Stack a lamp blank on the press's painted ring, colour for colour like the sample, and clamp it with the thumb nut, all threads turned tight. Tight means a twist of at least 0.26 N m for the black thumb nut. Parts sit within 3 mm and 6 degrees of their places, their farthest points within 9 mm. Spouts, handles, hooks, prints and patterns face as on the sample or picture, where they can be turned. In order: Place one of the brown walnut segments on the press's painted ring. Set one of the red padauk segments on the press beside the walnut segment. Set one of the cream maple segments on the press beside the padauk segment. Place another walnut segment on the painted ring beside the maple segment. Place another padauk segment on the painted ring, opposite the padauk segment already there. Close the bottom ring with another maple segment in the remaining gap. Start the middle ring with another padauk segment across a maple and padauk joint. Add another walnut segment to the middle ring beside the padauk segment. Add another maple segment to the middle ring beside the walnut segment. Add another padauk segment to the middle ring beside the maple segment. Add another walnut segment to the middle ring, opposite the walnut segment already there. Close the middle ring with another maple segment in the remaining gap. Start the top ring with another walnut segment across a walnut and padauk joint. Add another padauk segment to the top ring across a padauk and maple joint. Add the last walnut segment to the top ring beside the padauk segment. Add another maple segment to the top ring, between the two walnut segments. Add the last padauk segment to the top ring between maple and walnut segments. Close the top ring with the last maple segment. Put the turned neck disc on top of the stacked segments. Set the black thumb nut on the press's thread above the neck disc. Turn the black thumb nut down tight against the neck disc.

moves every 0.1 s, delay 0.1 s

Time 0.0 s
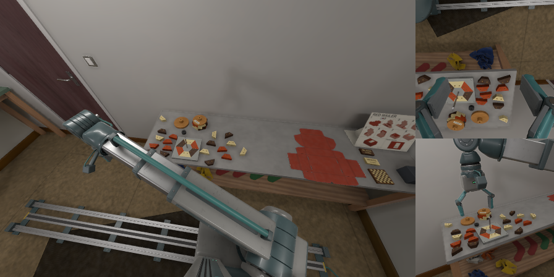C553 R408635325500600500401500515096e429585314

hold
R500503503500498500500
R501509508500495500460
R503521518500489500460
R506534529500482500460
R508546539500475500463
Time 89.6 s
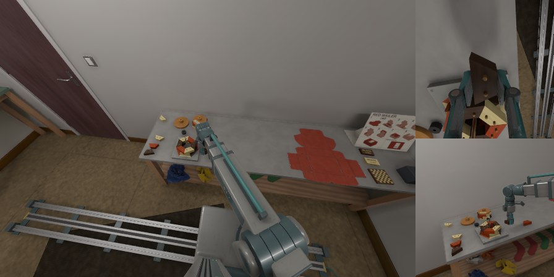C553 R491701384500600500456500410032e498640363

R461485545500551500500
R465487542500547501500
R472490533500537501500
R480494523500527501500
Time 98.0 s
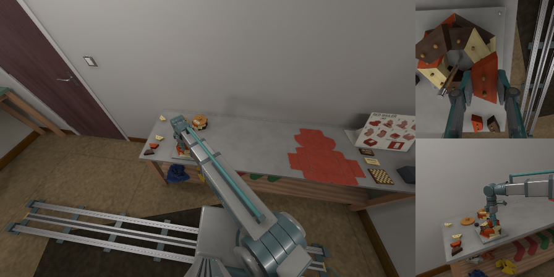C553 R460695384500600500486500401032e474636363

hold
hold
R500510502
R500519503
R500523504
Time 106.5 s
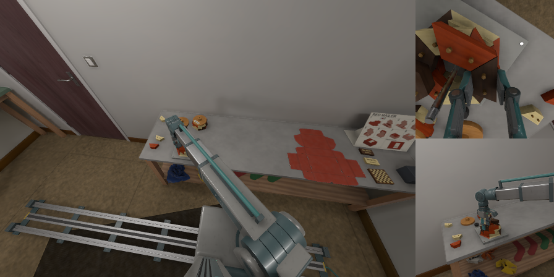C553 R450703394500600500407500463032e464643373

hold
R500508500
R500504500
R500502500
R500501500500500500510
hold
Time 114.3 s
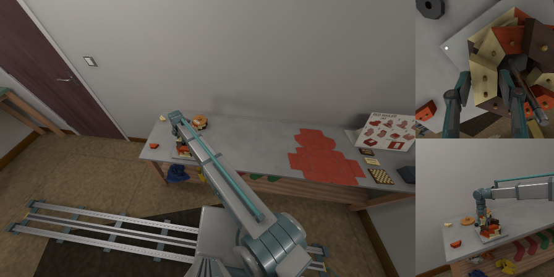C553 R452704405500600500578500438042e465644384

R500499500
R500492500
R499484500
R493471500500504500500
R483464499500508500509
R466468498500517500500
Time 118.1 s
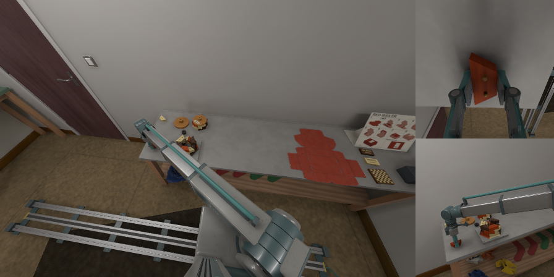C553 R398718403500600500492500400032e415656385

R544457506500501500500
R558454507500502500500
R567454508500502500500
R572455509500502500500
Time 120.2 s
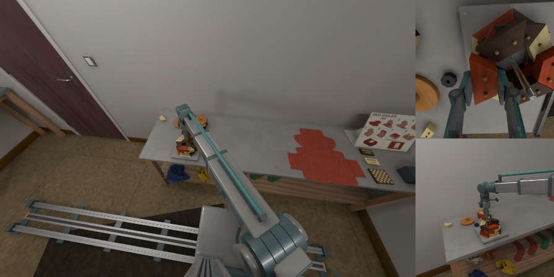C553 R464699411500600500485500401032e475640388

R500517498
R500516499
R500516499
R500515500
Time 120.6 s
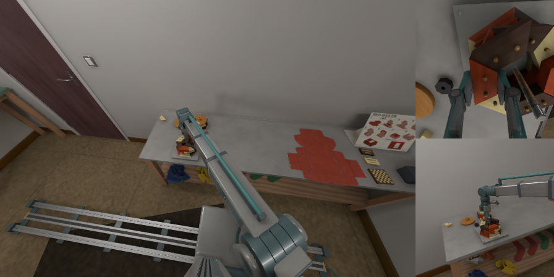C553 R464704410500600500485500401032e475644388

R500512500
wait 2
R500508500
R500504500
R500502500
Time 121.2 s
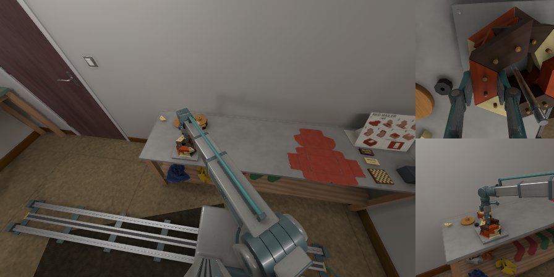C553 R463704411500600500485500401032e475644389

R500501500500500500510
hold
hold
hold
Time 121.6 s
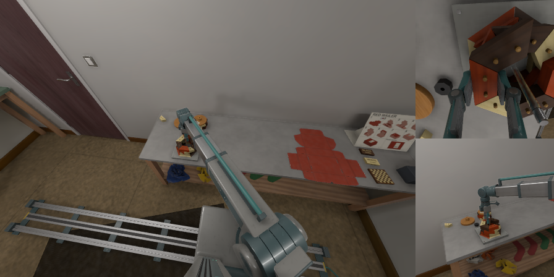C553 R464704410500600500485500401041e475644388

hold
hold
R500497500
R500486500
R500471500
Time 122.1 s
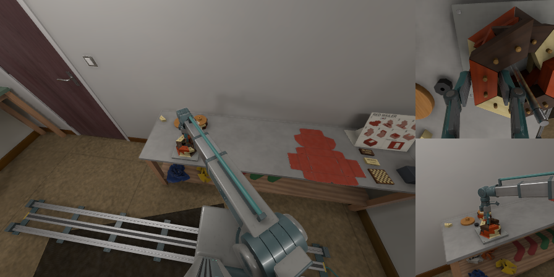C553 R464703410500600500485500401042e475643388

R500453500
R500442500
R500445500
R500457500
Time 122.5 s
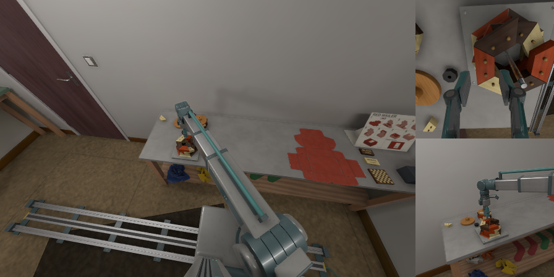C553 R464687410500600500485500401042e475629388

R500475500
hold
hold
hold
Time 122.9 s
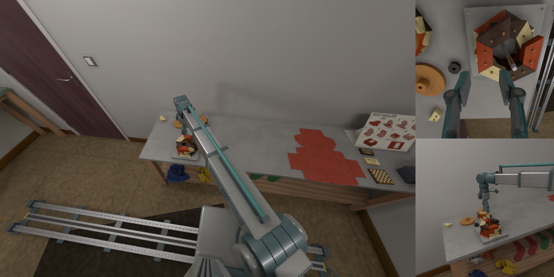C553 R464681410500600500485500401042e475624388

R500500500
hold
B500504500
B500517500
B500532500
B500542500
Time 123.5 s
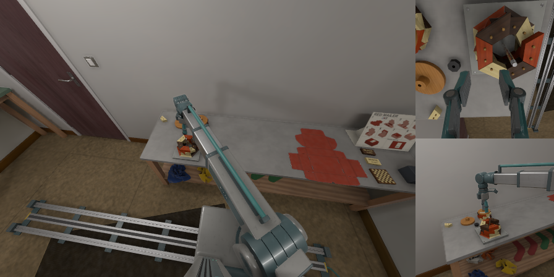C553 R459681411499600500485500401042e470624388

B500540500
B500528500
hold
hold
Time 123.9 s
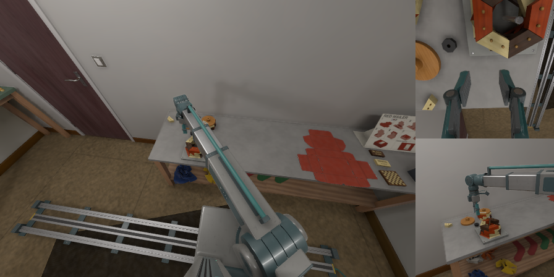C554 R460682408500600500485500401042e471625386

hold
hold
hold
hold
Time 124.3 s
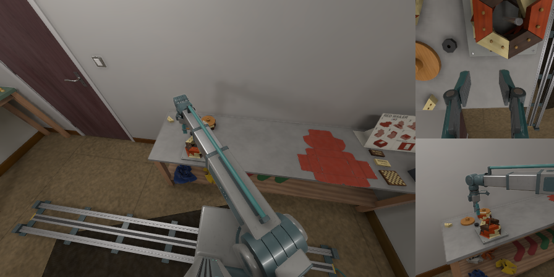C554 R460682408500600500485500401042e472625386

R496503505500502500500
R490506513500504500509
R480513527500508500500
R471519540500511500500
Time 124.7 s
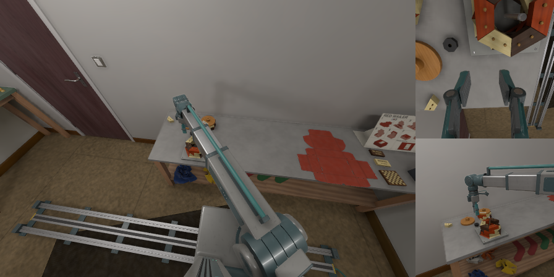C554 R457684411500600500482500402046e469627389

R462525551500515500500
R457528557500517500500
R455529560500518500500
R454530561500518500500
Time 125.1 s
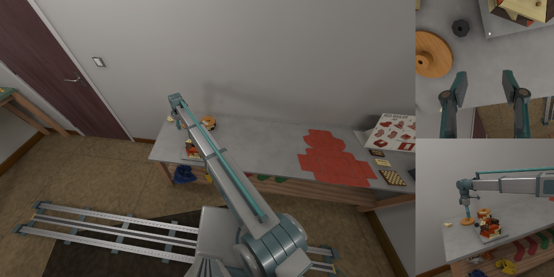C554 R445692428500600500465500406051e457634407

R454529562500518500500
R454530562500519500500
R454530562500519500500
R454530561500518500500
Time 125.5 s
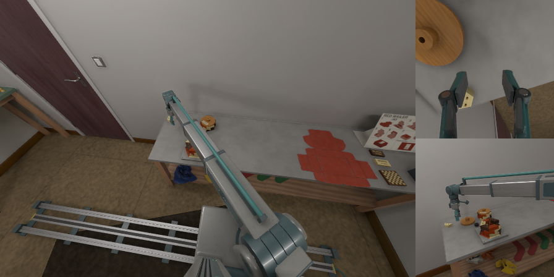C554 R430702449500600500446500416051e442643427

R456528558501517500500
R460527554501516500500
R469521542501513500500
R478514530500509501500
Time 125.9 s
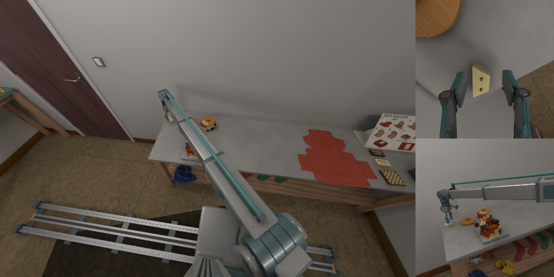C554 R417711466501600500432500427051e429651445

R488507516
R495503508
hold
hold
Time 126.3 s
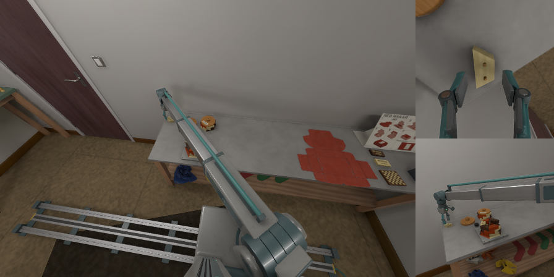C554 R414713471500600500429500430051e426653449

R500500500
hold
R500504500
R499512500
R499519500
R499524500
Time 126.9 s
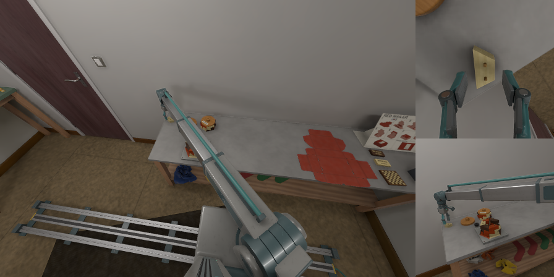C554 R414715471500600500429500430051e426655450

R500523500
R500518500
R500511500500501500460
R500506500500501500460
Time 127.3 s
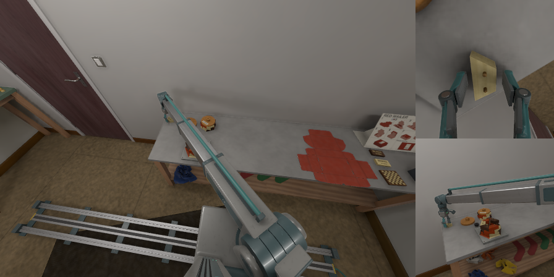C554 R414721471500600500429500430051e426661450

R500502500500500500460
R500501500500500500460
R500500500500500500460
hold
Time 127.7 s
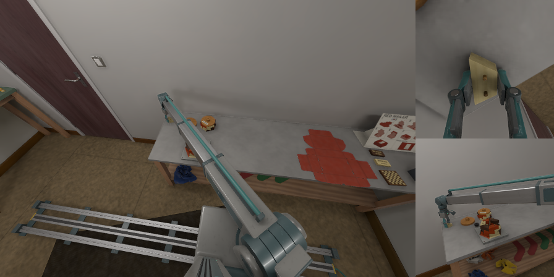C554 R414722471500600500428500430032e426662450

hold
hold
R501497499
R501492499
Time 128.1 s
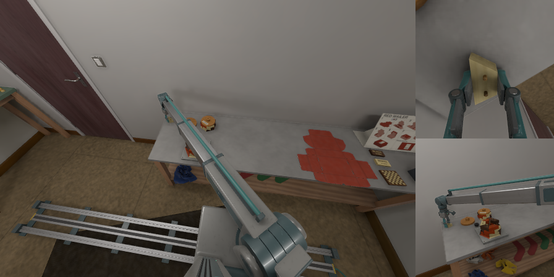C554 R414722471500600500428500430032e426662450

R506482493500503500500
R514471484500508500500
R525463471500514500500
R537458457500521500500
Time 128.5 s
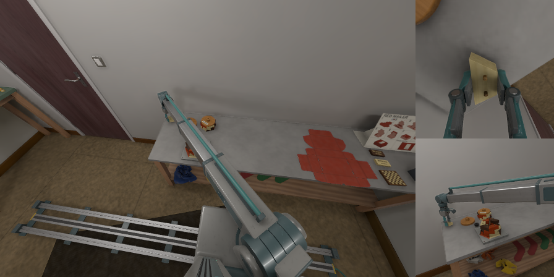C554 R417715467500600500424500435032e430655445

R545457447500525500500
R550456441500528499500
R552456440500529499500
R552456439500529499500
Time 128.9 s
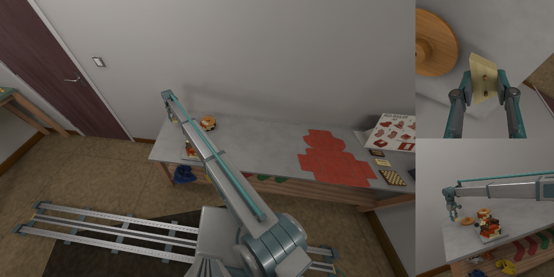C554 R432701449500600500408500460032e444642427

R553457439500530500500
R553456439500530500500
R553460439499530500500
R552465439499529500500
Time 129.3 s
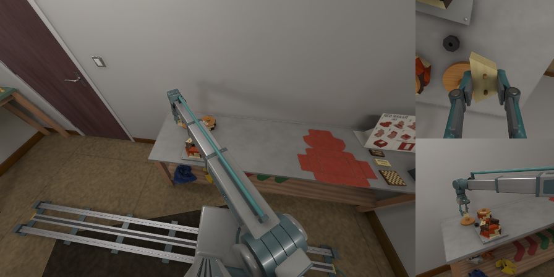C554 R449687429500600501400500493032e461629407

R552476439499529500500
R552486439500529500500
R552494438500530500500
R552498438500530500500
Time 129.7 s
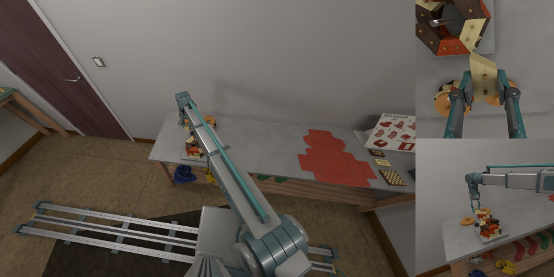C554 R466681409500600500403500525032e477624386

R551502440499529499500
R549508444499527499500
R541520453499523499500
R530535464500518500500
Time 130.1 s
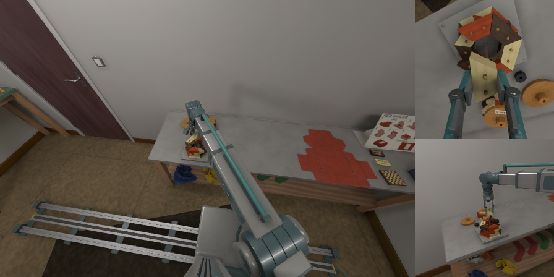C554 R481683391500600500416500554032e491626368

R519542477500511500500
R510539489
R504527496500502500500
R501515499
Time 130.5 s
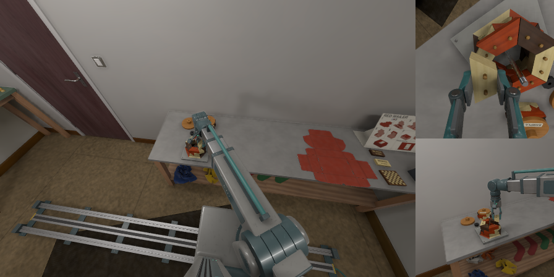C554 R486695385500600500421500562032e496636362

hold
hold
hold
hold
R499508501
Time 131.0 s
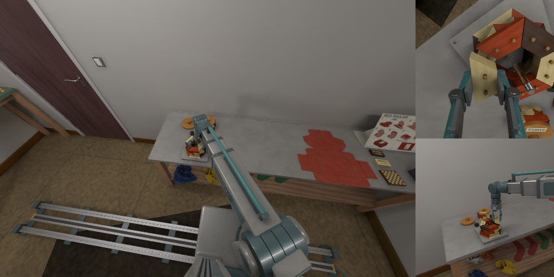C554 R486696385500600500422500562032e496637362

R497516502
R497520502
R497519502
R498517501
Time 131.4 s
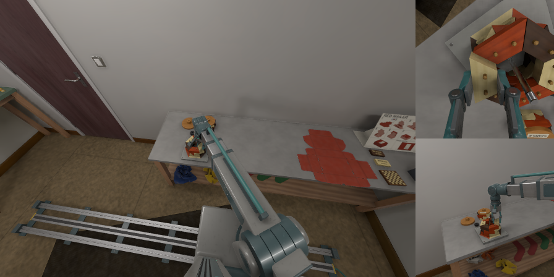C554 R486702385500600500422500562032e495641362

R499516500
R500515500
R500514500
R500512500
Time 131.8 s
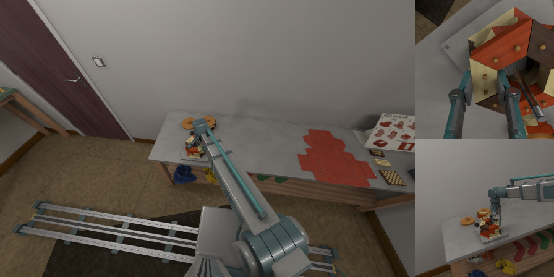C554 R485705385500600500422500562032e495645363

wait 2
R500508501
R500504501
R500502501
R500501500500500500510
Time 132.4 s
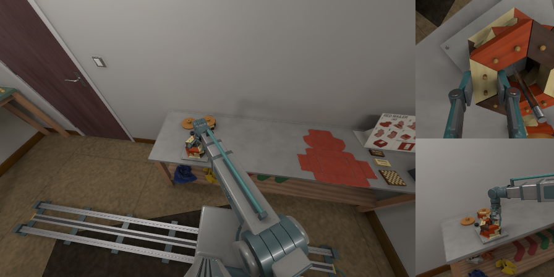C554 R485705386500600500422500562032e495644363

hold
hold
hold
hold
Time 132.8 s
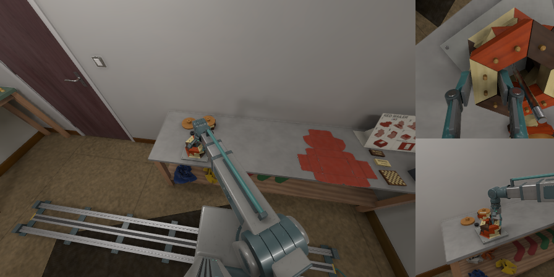C554 R485705385500600500422500562042e495644362

hold
R500498500
R500489500
R500476500
R500456500
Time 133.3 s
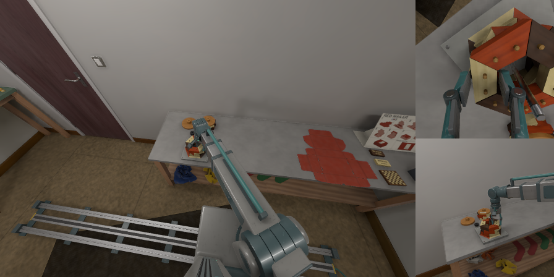C554 R485703385500600500422500562042e495642362

R500443501500499500500
R498445507500497500500
R494458515500494500511
R488476532499488500500
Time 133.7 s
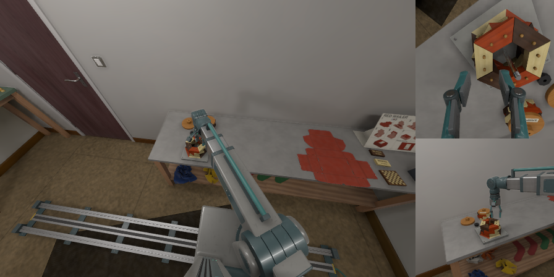C554 R485686387500600501420499560042e495628364

R482491547499482500500
R476503562500477500500
R473513569500474500500
R472522573500472500500
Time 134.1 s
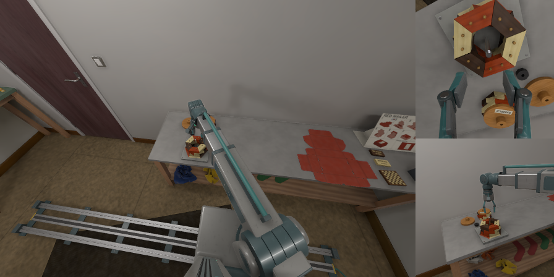C554 R478685404500600500409500541053e488627381

R472528575500472500500
R472532575501472500500
R471535575501472500500
R471535574501471500500
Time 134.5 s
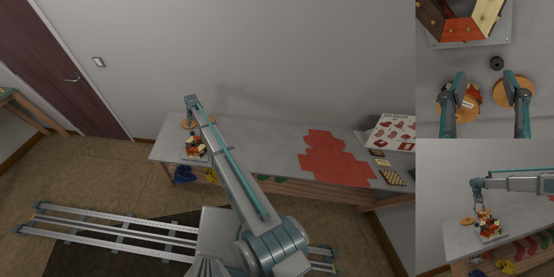C554 R469694428500600500401500510053e479636405

R472535574500472500500
R473533570500473500500
R475530565500475500500
R480525551501480500500
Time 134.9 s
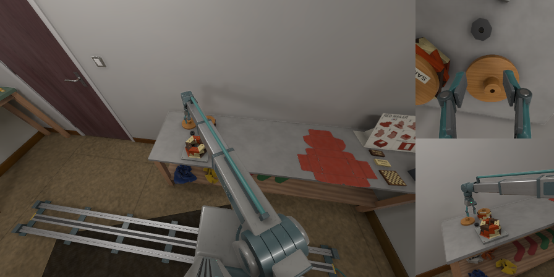C554 R461705451500600499402500479053e470646429

R486517536501486500500
R493509520
hold
R499501503500499500500
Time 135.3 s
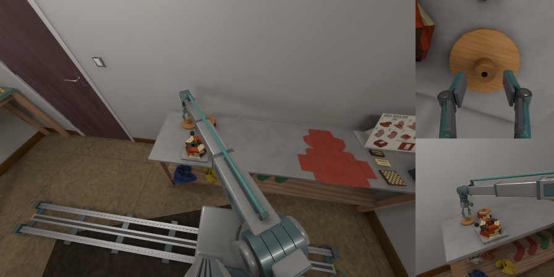C554 R457709461500600500405500468053e466650438

hold
R500500500
hold
R500504500
R500511500
R500518500
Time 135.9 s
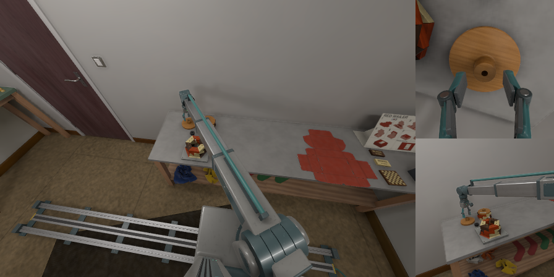C554 R457711461500600500406500467053e466651438

R500522500
R500521500
R500517500
R500511500500500500460
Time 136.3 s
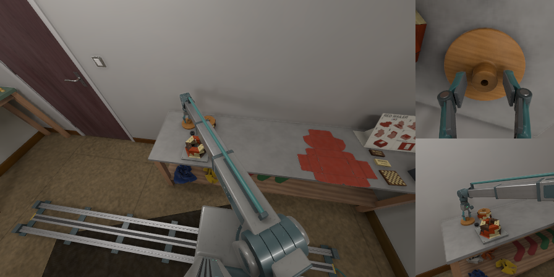C554 R457717461500600500406500467053e466656438

R500506500500500500460
R500502500500500500460
R500501500500500500460
R500500500500500500464
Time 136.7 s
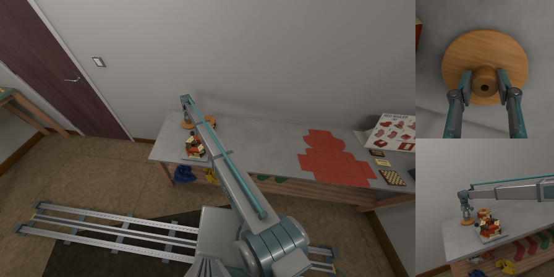C554 R457719461500600500406500467035e466658438

hold
hold
hold
R500495499
R501485499
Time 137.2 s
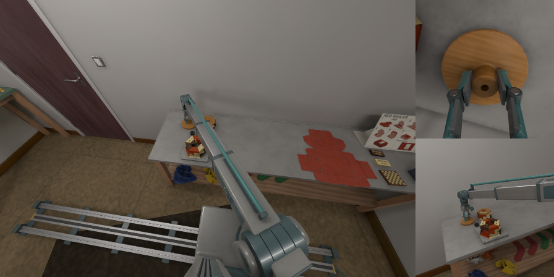C554 R457719461500600500406500467035e466658438

R502469492
R506453481500501500500
R510444464500503500500
R515443448500504500500
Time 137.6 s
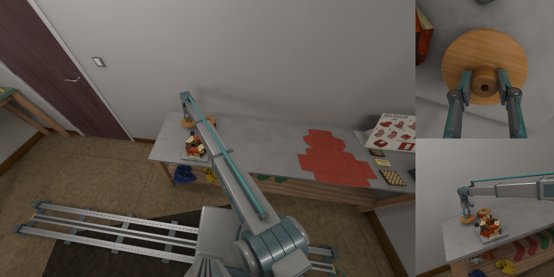C554 R459706456500600500405500468035e468647433

R518446436500505500500
R520449429500505500500
R520451426500505500500
R520452425500505500500
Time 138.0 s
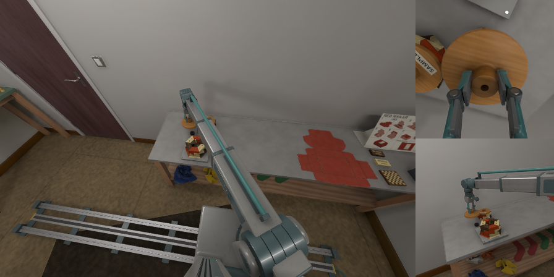C554 R464689435500600500404500474035e474632411

R521455426500505500500
R521460426500506500500
R521474428499506500500
R519492431499505500500
